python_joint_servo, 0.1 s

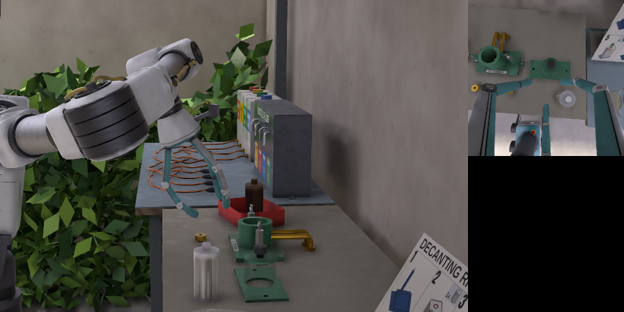R joints 116 59 -86 129 -92 91 9, 466 -175 1024, 42 1 -91, -45 -86 -21, 68, tips 0 -40 200, 35 21 199, -35 21 200. Torso joints 279. Camera 263 -1552 1377, 17 97 -18, 98 -18 0
arm.servo_j([2.016, 1.036, -1.506, 2.244, -1.607, 1.588, 0.159])
arm.gripper.move(0.068)
arm.move_thumb(0.000, -0.040, 0.200)
arm.move_index(0.035, 0.021, 0.199)
arm.move_middle(-0.035, 0.021, 0.200)
torso.move(0.279)

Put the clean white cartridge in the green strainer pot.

arm.servo_j([2.013, 1.213, -1.498, 2.312, -1.613, 1.622, 0.127])
arm.gripper.move(0.069)
arm.move_index(0.035, 0.020, 0.200)
